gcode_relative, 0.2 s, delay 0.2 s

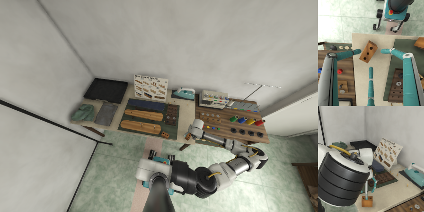R 391 -225 898, 1 0 -100, 40 92 0, 72, tips 0 -42 200, 37 21 199, -37 21 200. Base. Camera 40 4 1993, 48 12 -87, 23 -97 -1

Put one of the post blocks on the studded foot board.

G91 G1 X-0.3 Y0.4 Z0.0 A0.0 B0.0 C0.0 S72.4
